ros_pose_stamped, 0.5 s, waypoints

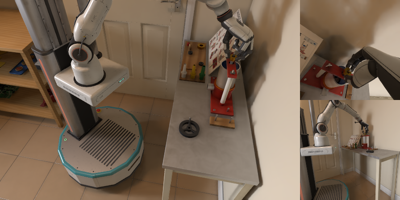R 673 395 1012, 5 -7 -100, 96 29 2, 25, tips 21 42 176, 34 90 178, 8 86 177, -15 61 80, -31 59 72. Base. Camera 840 -543 1594, -40 57 -71, 82 57 -1
pose: {position: {x: 0.6729, y: 0.3953, z: 1.0118}, orientation: {x: 0.596, y: 0.801, z: -0.016, w: 0.041}}
gripper: {position: 0.0246}
thumb: {thumb_x: 0.0209, thumb_y: 0.0423, thumb_z: 0.1764}
index: {index_x: 0.0336, index_y: 0.0901, index_z: 0.1779}
middle: {middle_x: 0.0084, middle_y: 0.0862, middle_z: 0.1772}
ring: {ring_x: -0.0146, ring_y: 0.0608, ring_z: 0.0797}
little: {little_x: -0.0313, little_y: 0.0595, little_z: 0.0725}
base: {forward: 0.0000, left: 0.0000, turn_left: 0.000}

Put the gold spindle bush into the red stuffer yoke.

pose: {position: {x: 0.6733, y: 0.3947, z: 0.9899}, orientation: {x: 0.596, y: 0.801, z: -0.021, w: 0.042}}
gripper: {position: 0.0097}
thumb: {thumb_x: 0.0237, thumb_y: 0.0590, thumb_z: 0.1722}
index: {index_x: 0.0318, index_y: 0.0788, index_z: 0.1747}
middle: {middle_x: 0.0090, middle_y: 0.0813, middle_z: 0.1756}
ring: {ring_x: -0.0146, ring_y: 0.0608, ring_z: 0.0794}
little: {little_x: -0.0307, little_y: 0.0594, little_z: 0.0726}
